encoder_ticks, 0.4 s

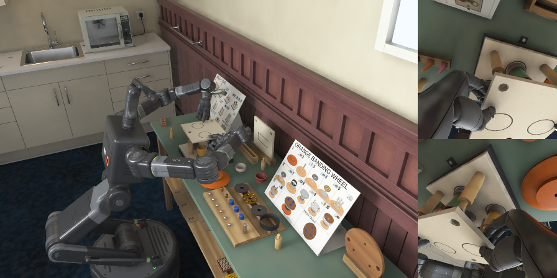R joints 118 47 -98 88 -26 80 -76, 488 -84 172, -42 91 6, -11 2 -99, 4, tips 15 39 122, 22 58 124, 5 58 124, -10 43 56, -22 42 51. L joints 109 34 -73 75 125 -107 109, 515 94 175, -57 -76 -30, -10 -30 95, 4, tips 16 -40 122, 25 -58 124, 7 -59 124, -10 -43 56, -22 -42 51. Torso joints 115. Base. Camera -83 -1591 1120, 30 81 -51, 93 -37 -4
3385,2587,937,3054,1748,2963,1178,4,15,39,122,22,58,124,5,58,124,-10,43,56,-22,42,51,3293,2437,1219,2897,3474,836,3288,4,16,-40,122,25,-58,124,7,-59,124,-10,-43,56,-22,-42,51,115,0,0,2048

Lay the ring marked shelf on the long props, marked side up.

3381,2583,936,3059,1723,2952,1161,0,25,74,101,20,40,116,5,41,114,-11,42,56,-22,42,50,3277,2459,1224,2937,3455,874,3285,0,21,-72,104,20,-41,116,4,-38,112,-10,-43,55,-21,-41,52,116,0,0,2048
